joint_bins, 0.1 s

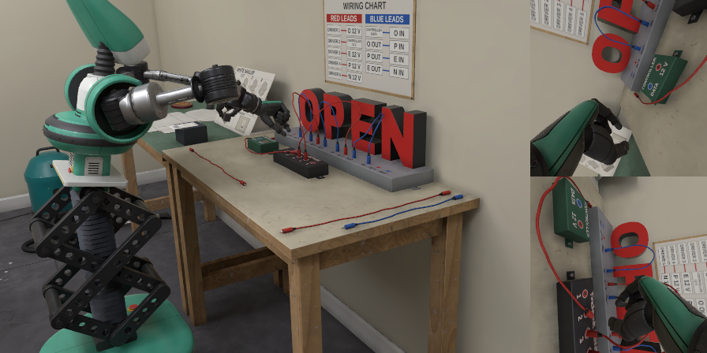R joints 119 40 -114 109 36 -61 44, 635 -134 123, 47 -46 -76, 80 59 14, 11, tips 15 28 124, 15 65 125, 6 44 74, -10 40 66, -21 39 60. L joints 108 50 -97 119 37 -90 50, 566 205 135, 21 55 -81, -97 19 -12, 12, tips 15 -28 124, 15 -66 126, 6 -44 74, -10 -40 66, -22 -39 60. Torso joints 180. Base. Camera -259 -1800 578, 41 86 -31, 89 -45 -6

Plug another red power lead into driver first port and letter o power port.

128 127 125 124 128 133 119 30 128 128 128 128 128 128 128 128 128 128 128 128 128 128 128 130 126 126 130 128 123 121 30 128 127 128 128 128 128 128 128 128 128 128 128 128 128 128 128 128 128 128
